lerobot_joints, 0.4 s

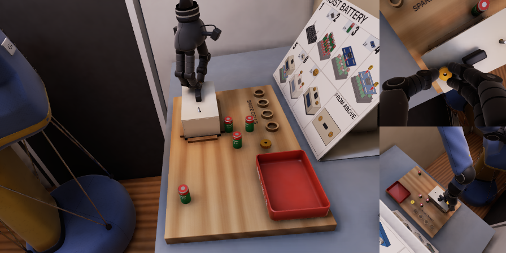R joints -25 133 17 125 -56 23 -59, 598 -432 122, 0 0 -100, -89 -46 0, 14, tips 0 -18 176, 15 18 177, -15 19 177. Torso joints 539. Base. Camera 286 -1038 515, 30 71 -64, 86 -50 -15
{"j1.pos": -25.3, "j2.pos": 133.4, "j3.pos": 17.5, "j4.pos": 124.5, "j5.pos": -55.6, "j6.pos": 22.9, "j7.pos": -59.2, "grip.pos": 9, "thumb_x.pos": 0.0, "thumb_y.pos": -17.6, "thumb_z.pos": 175.7, "index_x.pos": 15.2, "index_y.pos": 18.1, "index_z.pos": 177.5, "middle_x.pos": -15.2, "middle_y.pos": 18.7, "middle_z.pos": 177.1, "t1.pos": 538.5, "forward.pos": 0.0, "left.pos": 0.0, "turn_left.pos": 0.0}

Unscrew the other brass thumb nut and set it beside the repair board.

{"j1.pos": -23.9, "j2.pos": 135.8, "j3.pos": 14.2, "j4.pos": 125.1, "j5.pos": -51.6, "j6.pos": 23.4, "j7.pos": -104.1, "grip.pos": 0, "thumb_x.pos": 0.0, "thumb_y.pos": -12.9, "thumb_z.pos": 173.7, "index_x.pos": 15.2, "index_y.pos": 14.2, "index_z.pos": 176.1, "middle_x.pos": -15.2, "middle_y.pos": 15.1, "middle_z.pos": 176.0, "t1.pos": 538.5, "forward.pos": 0.0, "left.pos": 0.0, "turn_left.pos": 0.0}
